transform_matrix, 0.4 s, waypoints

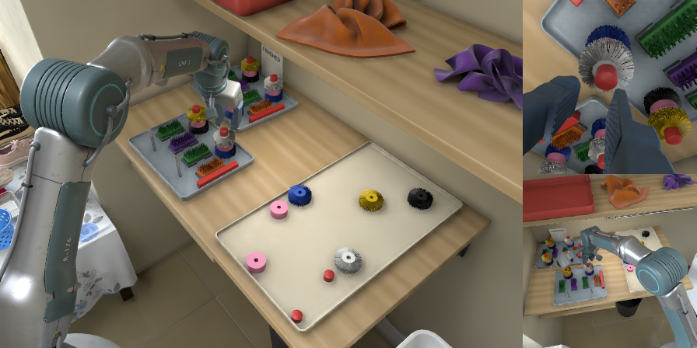R 626 373 113, 23 23 -95, -54 84 7, 28. Base. Camera 155 -412 816, 43 57 -70, 79 -61 -1
matrix: -0.811 -0.538 0.231 0.626 -0.492 0.840 0.229 0.373 -0.317 0.072 -0.946 0.113; gripper: 0.028
base: 0.000 0.000 0.000

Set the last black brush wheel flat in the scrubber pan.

matrix: -0.778 -0.571 0.261 0.648 -0.515 0.818 0.255 0.280 -0.360 0.064 -0.931 0.121; gripper: 0.063
